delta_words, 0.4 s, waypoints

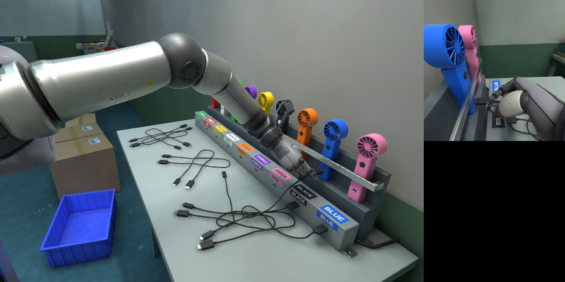R 252 348 555, 74 66 9, 6 7 -100, 0, tips 11 34 104, 13 51 106, 5 38 53, -8 37 47. Base. Camera 1269, 0 43 90, 100 -1 0

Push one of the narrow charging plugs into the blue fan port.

R right 7 away 3 tipaway 1 ccw 1 tipleft 1t504517493i504479491m500500500r500499501 B500500500
